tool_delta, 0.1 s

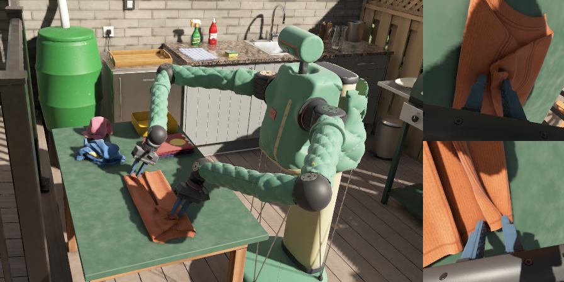R -283 1027 1733, -46 86 -21, -79 -50 -35, 26. L -70 1020 1434, -46 87 -20, -79 -50 -36, 26. Base. Camera 1856, 3 44 90, 100 -7 0

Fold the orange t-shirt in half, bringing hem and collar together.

R500495496502500500500 L500504485505501497500 B500500500
